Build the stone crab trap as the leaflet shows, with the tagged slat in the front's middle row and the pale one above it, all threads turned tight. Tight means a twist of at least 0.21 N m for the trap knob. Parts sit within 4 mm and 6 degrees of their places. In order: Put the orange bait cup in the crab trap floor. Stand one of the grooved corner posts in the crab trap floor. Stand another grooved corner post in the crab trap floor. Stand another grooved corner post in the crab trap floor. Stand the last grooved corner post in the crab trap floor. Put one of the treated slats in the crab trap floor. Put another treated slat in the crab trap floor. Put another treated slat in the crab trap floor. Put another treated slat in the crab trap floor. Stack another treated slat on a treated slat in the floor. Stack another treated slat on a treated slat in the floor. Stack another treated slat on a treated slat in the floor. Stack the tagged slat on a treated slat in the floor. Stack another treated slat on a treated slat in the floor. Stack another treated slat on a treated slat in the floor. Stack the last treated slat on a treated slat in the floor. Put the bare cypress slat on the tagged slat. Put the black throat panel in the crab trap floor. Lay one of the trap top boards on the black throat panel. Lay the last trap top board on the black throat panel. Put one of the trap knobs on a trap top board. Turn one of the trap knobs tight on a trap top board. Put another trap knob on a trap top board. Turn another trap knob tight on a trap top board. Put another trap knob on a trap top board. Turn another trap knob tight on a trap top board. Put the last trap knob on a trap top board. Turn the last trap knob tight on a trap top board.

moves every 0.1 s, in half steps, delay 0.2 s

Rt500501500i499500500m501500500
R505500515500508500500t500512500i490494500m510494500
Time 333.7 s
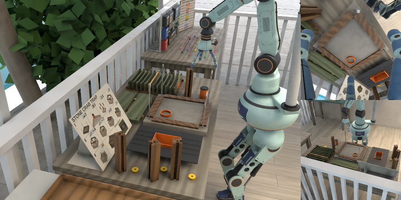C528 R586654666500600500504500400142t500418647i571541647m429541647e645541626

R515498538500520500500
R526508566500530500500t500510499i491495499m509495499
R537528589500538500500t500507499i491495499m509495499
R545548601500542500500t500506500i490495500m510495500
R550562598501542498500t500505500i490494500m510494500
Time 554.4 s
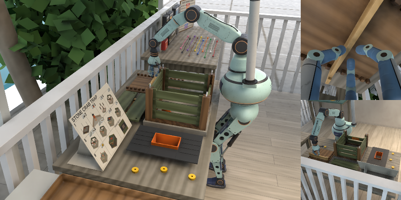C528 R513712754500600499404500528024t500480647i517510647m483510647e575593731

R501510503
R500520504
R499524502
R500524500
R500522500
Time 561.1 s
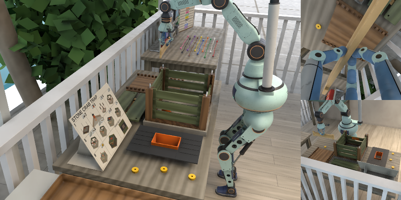C528 R530643729499600499404500527005t500483646i508505644m497505645e610565699

R540496378499502497500
R546502374
R553504379
R560506384497500497500
R567508387
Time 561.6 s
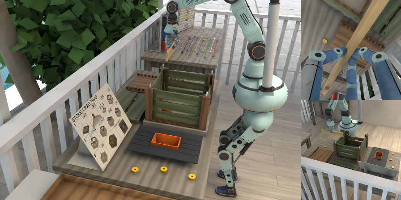C528 R540640700500600500404500528005t500483646i508505644m497505645e622553686

R573508389
R582508392499502497500
R586510398
R587512403497500497500
R591514402497500497500
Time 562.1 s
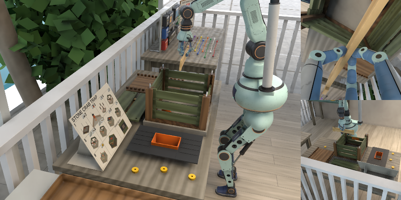C528 R560642669502600500404502529005t500483646i508505644m497505645e637545677

R590518404
R586526409497502497500
R576540420498502495500
R559552437
R533554464
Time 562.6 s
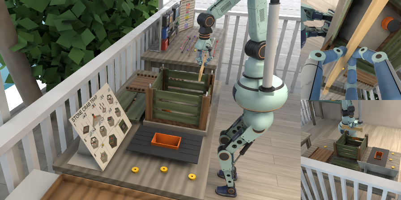C528 R584647643503600499404503529005t500483646i508505644m497505645e650541675

R511548489
R500528500
R499508502
hold
hold
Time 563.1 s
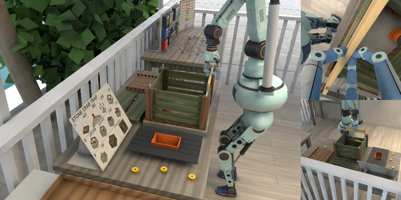C528 R592660634505600499405505530005t500483646i508505644m497505645e646542671

R501506498
R501514496
R503518499
R500518500
R500510500
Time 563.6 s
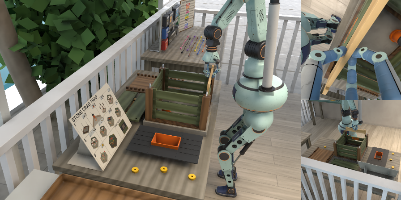C528 R593661634505600498405505530005t500483646i508505644m497505645e645543671

Rm515487487
hold
hold
R500520500
R497540501498500499500
R497552501
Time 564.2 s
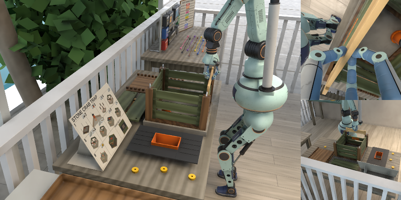C528 R593664634505600498405505530005t500483646i508505644m497505645e644543670

R500552500
R500542500
R500528500t500512494i489493493m512490491
R502512501t500504498i496498498m504496497
Rt500499500i501501500m499501500
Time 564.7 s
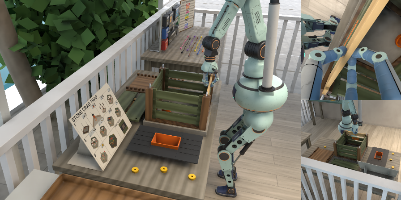C528 R592676634505600498405506530005t500483646i508505644m497505645e635547666

R500500500t500497500i503502500m497502500
Rt500496500i504502500m496502500
hold
hold
Rt500502500i502501501m492503501
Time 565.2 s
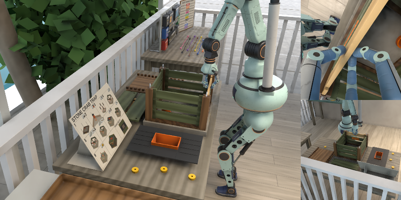C528 R592678634505600497405506530012t500480647i510507644m494507645e634547665

Ri503502502m492503501
Ri504502502m492502501
hold
Ri503501501
hold
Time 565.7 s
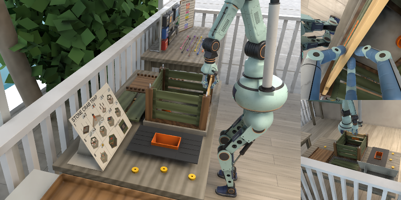C528 R592678634505600497405506530020t500480647i514509646m485510646e634547665

R500496500
R500478500
R500458500t500494500i505503500m495503500
R500438500t500482500i515509500m485509500
R500428500t500472500i525514500m475514500
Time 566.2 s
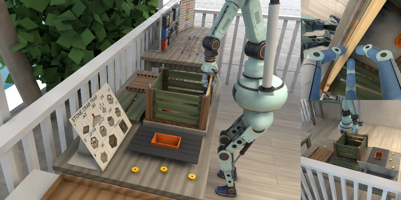C528 R592674634505600497405506530023t500480647i517510647m483510647e635546666

R500436500t500465500i531518500m469518500
R500454500t500463500i534519500m466519500
R498476499t500469500i528516500m471517500
Rt500482500i520512499m480512499
R500500500t500491500
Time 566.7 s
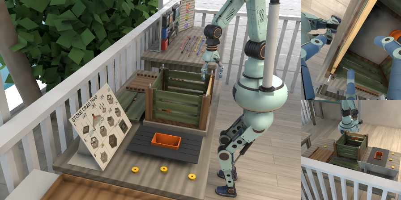C528 R592659634505600497405505530113t500434648i555532648m445532648e646542672

Rt500494499
hold
Rt500499499
hold
R497500501t500501500
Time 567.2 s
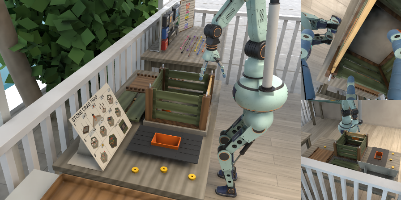C528 R592659634505600497405506530142t500418647i570541647m430541647e646542672

hold
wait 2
B501501500
B502504500
B503509500
B505514500
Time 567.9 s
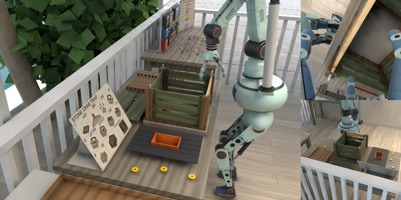C528 R592659634505600497405506530142t500419647i570541647m430541647e646542672

B507519500
B508522500
B509526500
B511529500
B512532501
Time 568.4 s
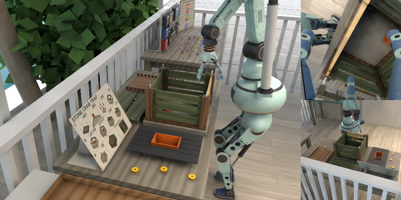C528 R587659627505600497405506530142t500419647i570541647m430541647e641542665

B512534501
B513536500
B513537500
B513537500
B513536500
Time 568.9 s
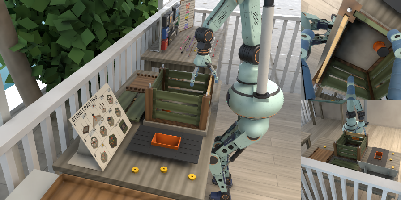C528 R576659612505600497405506530142t500419647i570541647m430541647e630542649

B513535500
B513534500
B511532500
B510529501
B509526501
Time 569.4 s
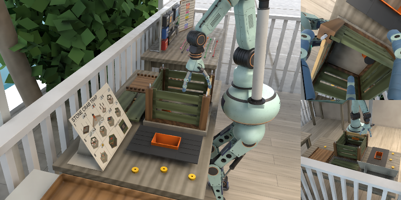C528 R563659594505600497405506530142t500419647i570541647m430541647e618542632

B508522500
R501500503 B507518500
B505513500
B503509500
hold
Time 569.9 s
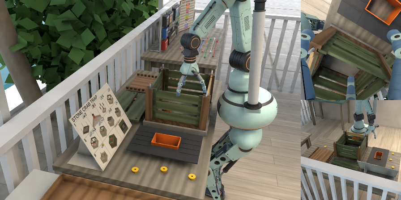C528 R555659583505600498405506529142t500419647i570541647m430541647e609542621

hold
hold
hold
hold
R487500484499480502500
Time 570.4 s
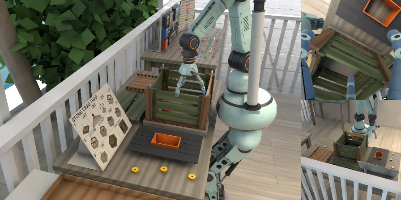C528 R554659581505600497405506529142t500419647i570541647m430541647e608542619

R474504468499458502500
R457524449499442502500
R445546436497432503500
R444566434497428503500
R450576440498428506500
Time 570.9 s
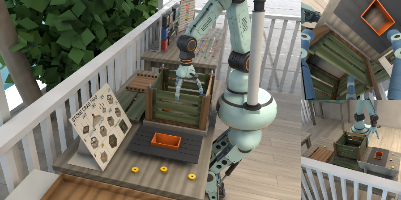C528 R549661575505600498400505503142t500419647i570541647m430541647e602544614

R454586446498428506500
R459588450499428504500
R462594453499428504500
R465598457498428506500
R468600462499428504500
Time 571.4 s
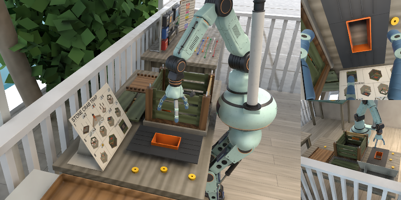C528 R535682559503600500421502438142t500419647i570541647m430541647e581558597

R472594466499434504500
R483578478499456504500
R493556491499478502500
R498528499
R500508500
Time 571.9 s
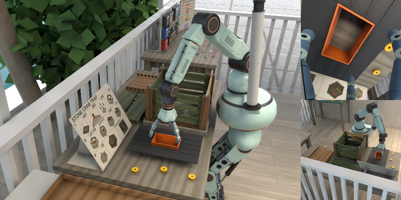C528 R527707549500600501469501405142t500419647i570541647m430541647e567576585

hold
hold
R500512500
R500524500
R498528499
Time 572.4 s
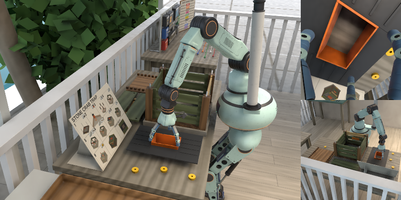C528 R527710549500600500472500404142t500419647i570541647m430541647e566579584

R500526500
R500524500
R500522500
R500514500
hold
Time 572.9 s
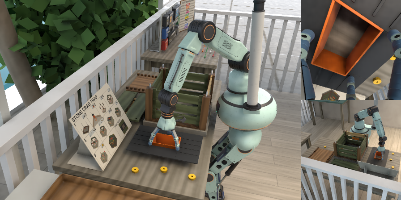C528 R527717549500600500472500404142t500419647i570541647m430541647e564584582

hold
Rt500505500i496497500m503498500
hold
Rt500505500i496497500m503498499
Rt500503500i496498500m503498499
Rt500503500i496498500m503498500
Ri496498500m504497500
Rt500503500i496498500m504497500
Rt500503500i496498500m504498500
Rt500498500i496498500m504498500
R500500500t500498500i496498500m504498500
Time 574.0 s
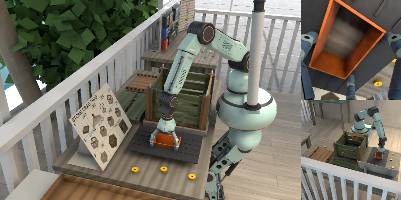C528 R527719549500600500472500404126t500427647i560535647m439535647e563585582

Ri496498500m504498500
Ri496498500m504498500
Ri496498500m504498500
Ri496498500m504498500
Ri496497500m504497500
Ri496497500m504497500
Ri501500500m504497500
Rm504497500
Rm504497500
Rm504497500
Rt500511501i495496501m505496501
Rt500521501i483489499m517489499
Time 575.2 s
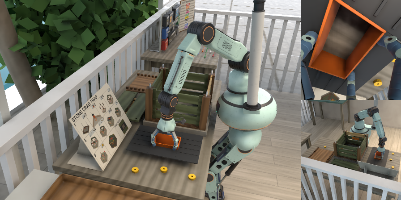C528 R527719549500600500472500404114t500425647i553531647m449530646e563585582

Rt500529500i472483496m528483496
Rt500530500i470481495m530480494
R501496498t500530500i478481496m522479495
R500482500500500500500i486480497m514479496
R500466500i490479497m511478496
R498456499i490478497m510477497
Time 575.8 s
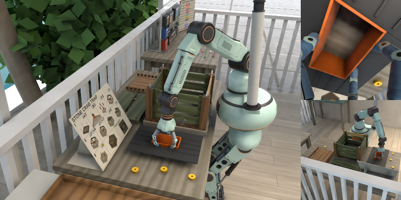C528 R527719549500600500472500404093t500430646i537530646m464530646e563585582

R500454500
R500470500t500530501i491478497m509476496
R500488500
Ri493477497m508476496
Rt500530501i483483496m517482495
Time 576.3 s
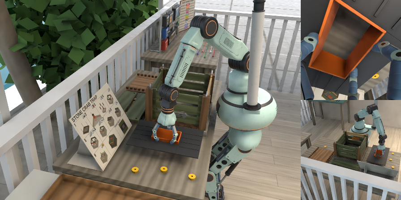C528 R527710549500600499472499404094t500429646i537529647m464529646e566579584

R500492500
R500470500
R500442500
R502410501i486481496m516480495
R502386501
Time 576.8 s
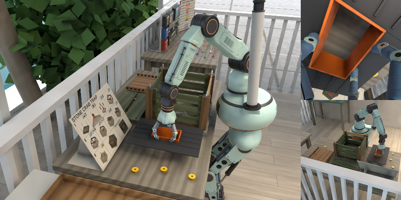C528 R527706548500600499472499404092t500430646i535530647m465530646e567577585

R499376504502502501500
R498376510503504499500
R497376520501510498500i487481496m515479495
R495378535500516500500
R496388556502524501500
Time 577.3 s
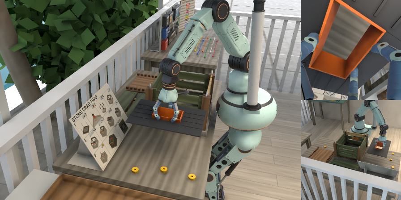C528 R527675550499600500470500405092t500430646i535530647m465530646e579562593

R494404577503532499500
R492438600501542498500
R492470615501550498500i488480496m514478495
R500488624503554499500
R511494622502554501500
